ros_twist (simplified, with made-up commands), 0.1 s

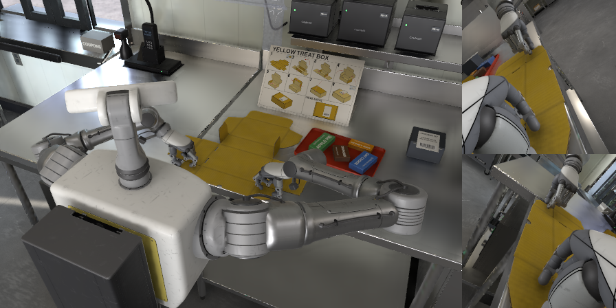R 546 -118 7, 2 15 -99, 15 98 15, 21, tips 15 23 122, 17 74 124, 7 47 80, -11 43 71. L 551 211 7, 2 -15 -99, -13 98 -16, 21, tips 15 -23 122, 18 -73 123, 7 -47 80, -11 -43 72. Base. Camera -410 -446 973, 70 34 -62, 43 -90 -1

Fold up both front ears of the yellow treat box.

right_twist: {linear: {x: 0.003, y: 0.006, z: 0.053}, angular: {x: 0.05, y: -0.01, z: 0.00}}
right_gripper: {position: 0.007}
right_thumb: {thumb_x: 0.000, thumb_y: 0.000, thumb_z: 0.000}
right_index: {index_x: 0.000, index_y: 0.000, index_z: 0.000}
right_middle: {middle_x: 0.000, middle_y: 0.000, middle_z: 0.000}
right_ring: {ring_x: 0.000, ring_y: 0.000, ring_z: 0.000}
left_twist: {linear: {x: 0.006, y: -0.008, z: 0.053}, angular: {x: 0.00, y: 0.00, z: 0.00}}
left_gripper: {position: 0.007}
left_thumb: {thumb_x: 0.000, thumb_y: 0.000, thumb_z: 0.000}
left_index: {index_x: 0.000, index_y: 0.000, index_z: 0.000}
left_middle: {middle_x: 0.000, middle_y: 0.000, middle_z: 0.000}
left_ring: {ring_x: 0.000, ring_y: 0.000, ring_z: 0.000}
cmd_vel: {linear: {x: 0.000, y: 0.000}, angular: {z: 0.00}}
